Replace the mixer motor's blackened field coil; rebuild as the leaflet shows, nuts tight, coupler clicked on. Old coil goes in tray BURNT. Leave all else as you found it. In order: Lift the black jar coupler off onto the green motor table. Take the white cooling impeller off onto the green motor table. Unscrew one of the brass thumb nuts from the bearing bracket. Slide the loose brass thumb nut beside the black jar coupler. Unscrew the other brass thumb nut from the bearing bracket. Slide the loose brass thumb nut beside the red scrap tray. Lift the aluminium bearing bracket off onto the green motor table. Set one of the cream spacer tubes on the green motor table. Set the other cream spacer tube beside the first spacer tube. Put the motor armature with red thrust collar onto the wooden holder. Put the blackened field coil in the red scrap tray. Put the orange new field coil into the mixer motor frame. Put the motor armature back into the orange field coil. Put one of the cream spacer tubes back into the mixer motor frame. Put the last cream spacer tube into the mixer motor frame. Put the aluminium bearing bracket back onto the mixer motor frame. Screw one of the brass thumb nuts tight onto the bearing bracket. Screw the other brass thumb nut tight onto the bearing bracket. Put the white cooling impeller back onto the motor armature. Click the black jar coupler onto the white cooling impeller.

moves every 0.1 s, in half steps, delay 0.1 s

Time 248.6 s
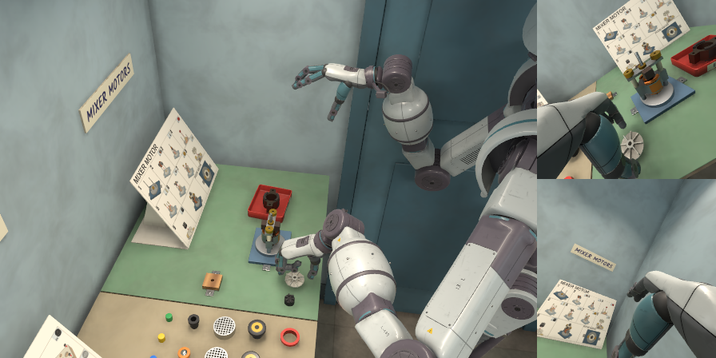C539 R537684572443582510425444536119t521486652i530630654m506630654e644752576 L525779483500600500599500485042t521485653i522400654m509446593e572711365

L501510498
L501510498
L500510500
L500510500
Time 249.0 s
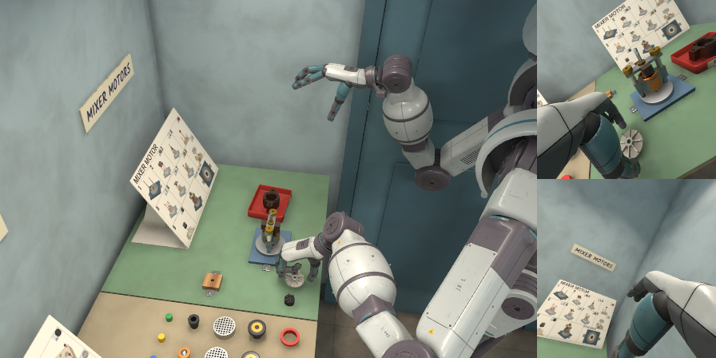C539 R537684572443582510425444536119t521486652i530630654m506630654e644752576 L525781483500600500599500485043t521486653i522399654m509446593e573712365

L500510500500498500500
L500512500
L500512500
L500510500
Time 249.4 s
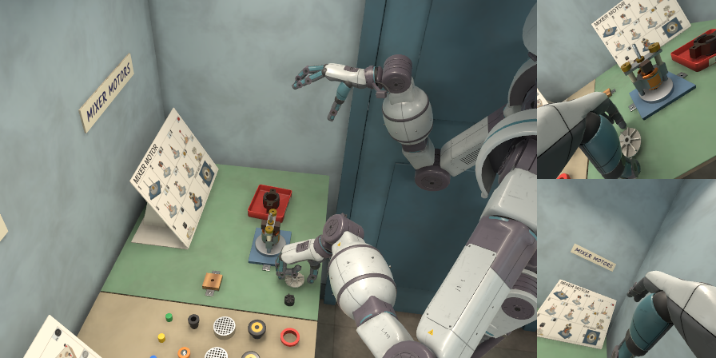C539 R537684572443582510425444536119t521486652i530630654m506630654e644752576 L525784483500600500599500486043t521486653i522399654m509446593e573713366

L500510500
L500510500
L500510500
L500500500
